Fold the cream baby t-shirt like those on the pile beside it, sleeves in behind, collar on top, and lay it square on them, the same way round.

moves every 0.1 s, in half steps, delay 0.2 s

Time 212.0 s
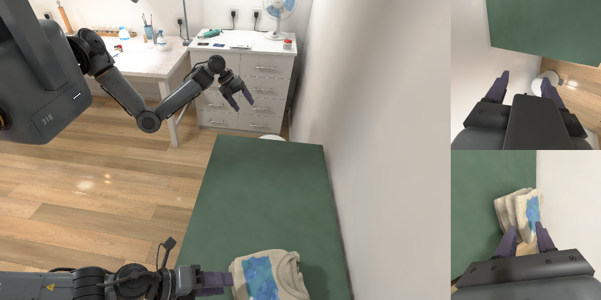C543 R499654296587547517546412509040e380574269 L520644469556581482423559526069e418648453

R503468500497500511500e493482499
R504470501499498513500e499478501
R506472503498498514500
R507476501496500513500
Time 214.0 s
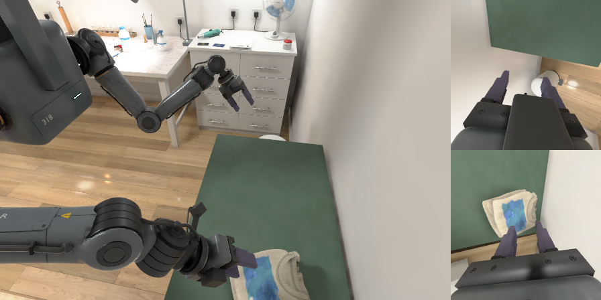C543 R509635298566574513573433514040e393559278 L520644469556581482423559526069e418648453

R475480509
R469476512499500501520
R465472514
R464470518500500503509
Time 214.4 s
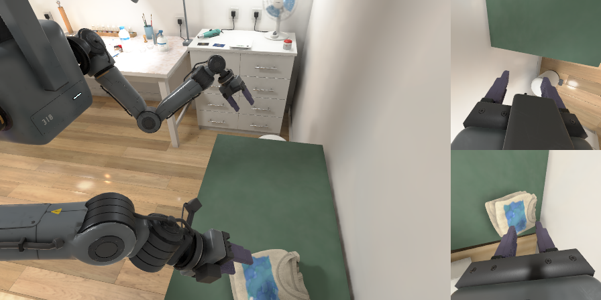C543 R505632299566574513573433514053e388557275 L520644469556581482423559526069e418648453

R461468518500500503500
R462468516500500503508
R464472515500500503500
R469474515500498503504
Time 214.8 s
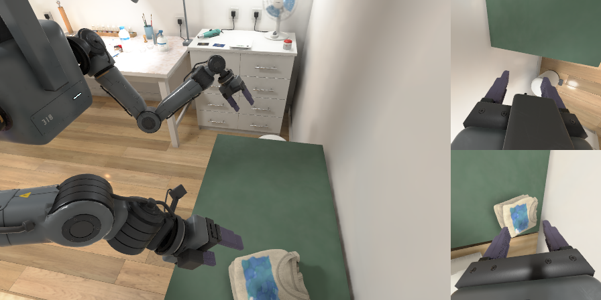C543 R497625303564575512574434515075e382554273 L520644469556581482423559526069e418648453

R475478512
R480484509
R490492504
hold
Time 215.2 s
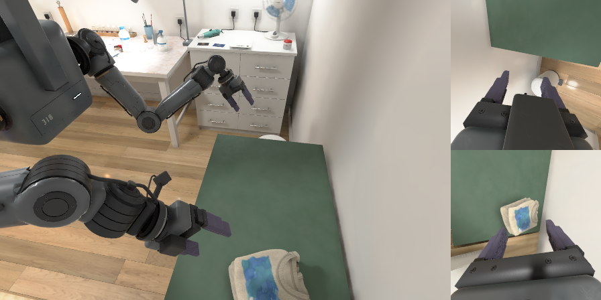C543 R491620306563576513575435515080e377553272 L520644469556581482423559526069e418648453

R500500500
hold
hold
hold
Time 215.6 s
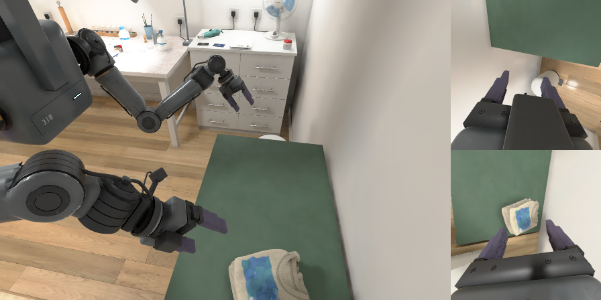C543 R490619306563576513575435515080e377553272 L520643469556581482423559526069e418648453

hold
hold
hold
hold
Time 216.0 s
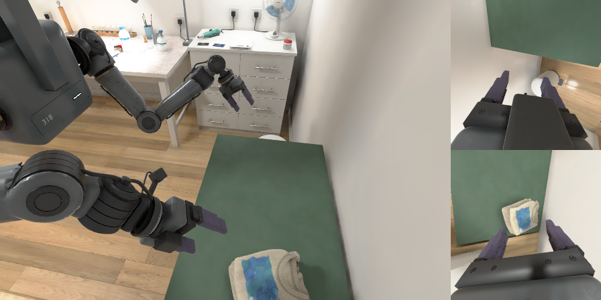C543 R490619306563576513575435515080e377553272 L520644469556581482423559526069e418648453

hold
hold
hold
hold
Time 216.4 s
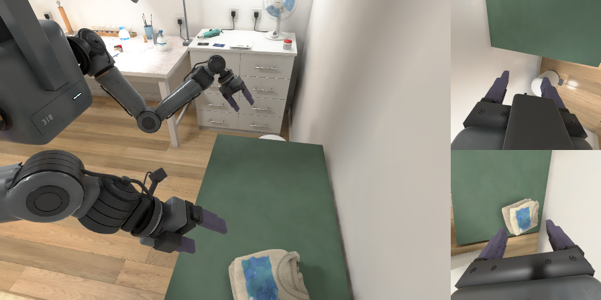C543 R490619306563576513575435515080e377553272 L520644469556581482423559526069e418648453

done
